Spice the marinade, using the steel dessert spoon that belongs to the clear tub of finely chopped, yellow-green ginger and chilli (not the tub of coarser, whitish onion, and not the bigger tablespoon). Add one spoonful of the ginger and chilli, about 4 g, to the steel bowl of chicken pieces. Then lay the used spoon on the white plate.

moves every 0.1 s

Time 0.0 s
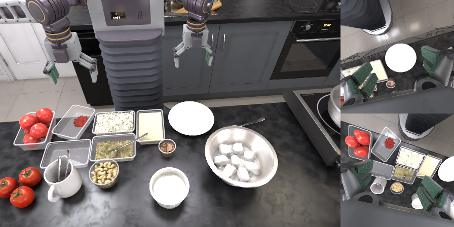C547 R422619394500600500600500509112e340586447 L522633435500600501600500510112e583548511

R499499501 L499499501
L500498501
hold
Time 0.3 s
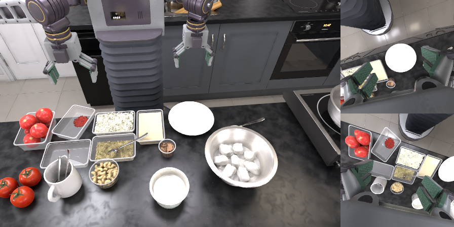C547 R422619394500600500600500509112e340586447 L522633435500600501600500510112e583548511

L502498501
R500498502 L504498501500499500500
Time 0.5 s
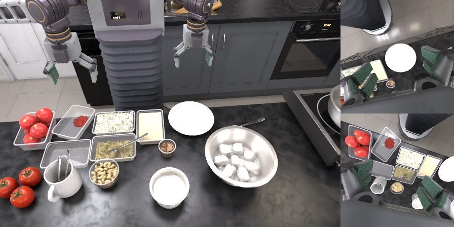C547 R422619394500600500600500509112e340586447 L522633435500600501600500510112e583548511

L506497501
L507496500499499501500
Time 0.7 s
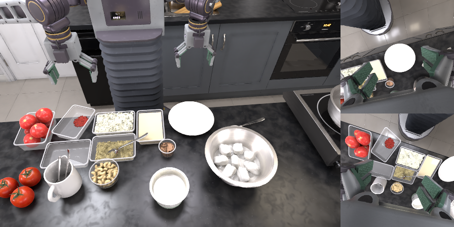C547 R422619394500600500600500509112e340586447 L524633434500600501599500511112e583549512

L509495500499498501500
L511495501499498501500e502501505
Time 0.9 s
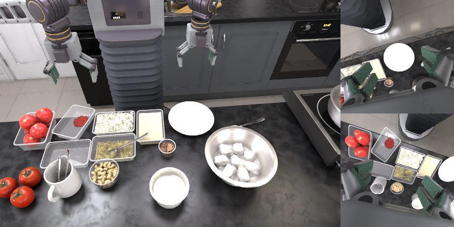C547 R423619394500600500600500509112e340586447 L525632434499600500599501512112e585550513

L512496501500498501500e502501505
L512495500499498501500e503503506
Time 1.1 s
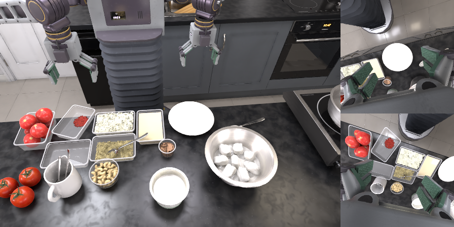C547 R423619394500600500600500509112e340586447 L528631434498600499599502513112e586550516

L514496500499498501500e504505507
L516495500499498502500e505505508
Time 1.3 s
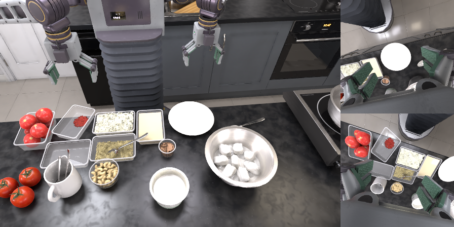C547 R423619394500600500600500509112e340586447 L531631434497600499599504515112e587552518

L517495501500497502500
L517495502500497502500
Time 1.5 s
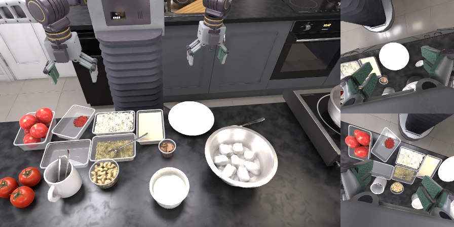C547 R423619394500600500600500509112e340586447 L535630433495600498598506517112e589553520

L517496503500498503500e506509509
R499499501 L518497503499498503500e506509510
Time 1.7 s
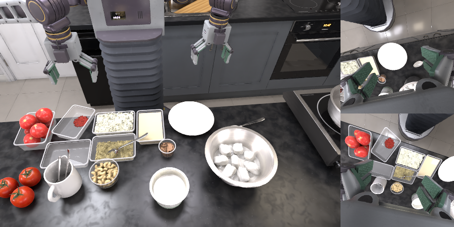C547 R423619394500600500600500509112e340586447 L539630434492600498598508518112e591556523

L518497503499497503500e506510510
L518498503500498503500e506511509
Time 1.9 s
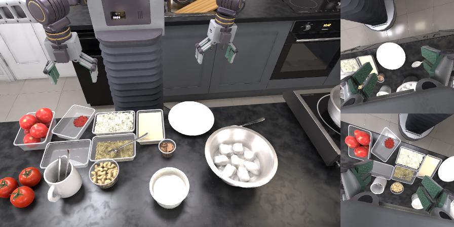C547 R423619394500600500600500509112e340586447 L543629434490599497597511520112e592559526

L518499504500498504500e506513509
L517500504500498505500e507514509
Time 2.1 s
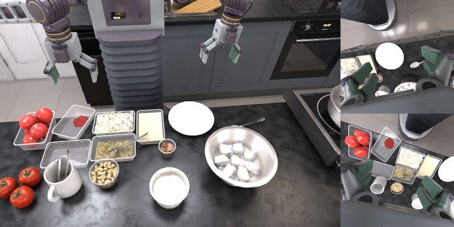C547 R423619394500600500600500509112e340586447 L547629434486599497597514521112e594563529

L516501504500499505500e507515509
L515503505500499505500e506516508
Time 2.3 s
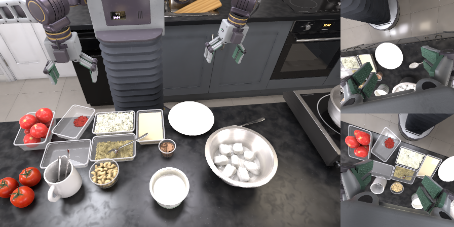C547 R423619394500600500600500509112e340586447 L551630435482598497596518522112e596567532

L514504505500499505500e506518508
L512504505500500505500e506518506
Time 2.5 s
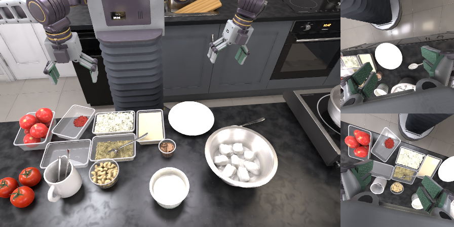C547 R423619394500600500600500509112e340586447 L554631436478597496595522523112e598572534

L510506505500501506500e505518504
L508508504500501507500
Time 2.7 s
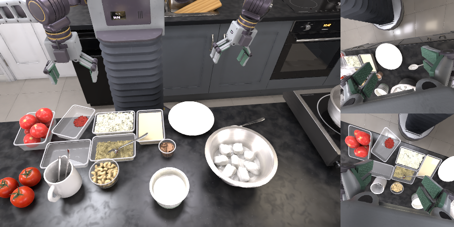C547 R423619394500600500600500509112e340586447 L556633436473596496594527522112e599577536

L506510504500502507500
L503510504500503507500e504524499
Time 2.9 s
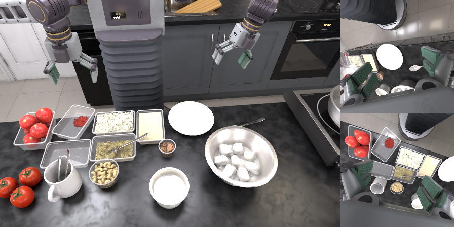C547 R423619394500600500600500509112e340586447 L558635436468595497592532521112e600582537

L500511503500504507500e504528497
L497512503500504507500e504530498
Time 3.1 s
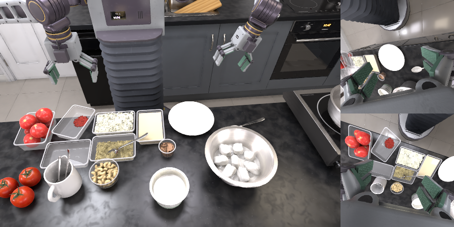C547 R423619394500600500600500509112e340586447 L558637436462593498591537518112e601587536

L494512502500505508500e501532496
L491512500499506508500e502536492
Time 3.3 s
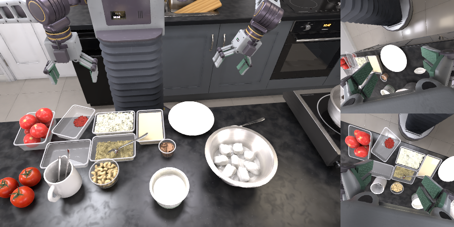C547 R423619394500600500600500509112e340586447 L557640436457590499589543515112e601591536

L488515500500507508500e501540488
L485511498499508508500e499535485
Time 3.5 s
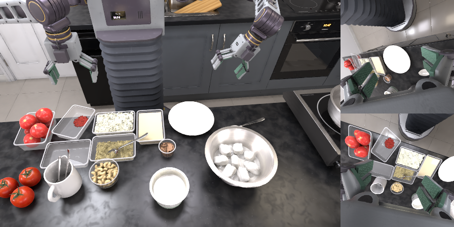C547 R423619394500600500600500509112e340586447 L555643435452588501587548511112e602598534

L480512497499510508500e498536483
L477513495499511508500e496537478
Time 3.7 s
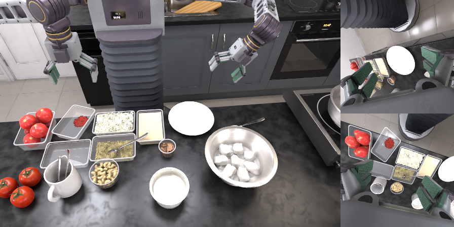C547 R423619394500600500600500509112e340586447 L551646435447584504585553505112e601604531

L477510494499511507500e495531477
L475509493499511506500e493529474
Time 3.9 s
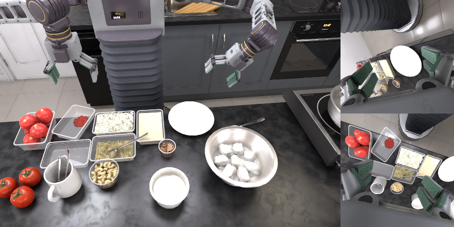C547 R423619394500600500600500509112e340586447 L547649433442581508581558498112e600610527

L473508491498510506500e492526473
L473508487497510505500e491522472
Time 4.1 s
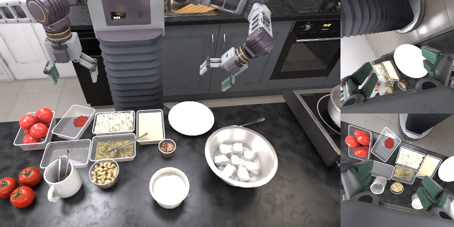C547 R423619394500600500600500509112e340586447 L541651431440579512578562491112e599616522

L474509484497509503500e490519470
L474509480496508502500e489516469
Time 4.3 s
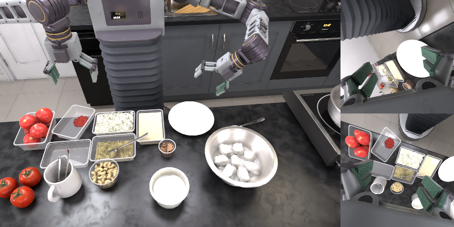C547 R423619394500600500600500509112e340586447 L536654427439577515576563484112e597619516

L473508479496507502500e487515467
L472507479495507501500e486512467
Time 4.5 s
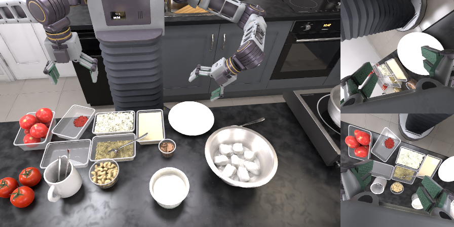C547 R423619394500600500600500509112e340586447 L530656422438577517573564478112e594622509

L471506479495508500500e485509467
L470505480495508499500e485506467
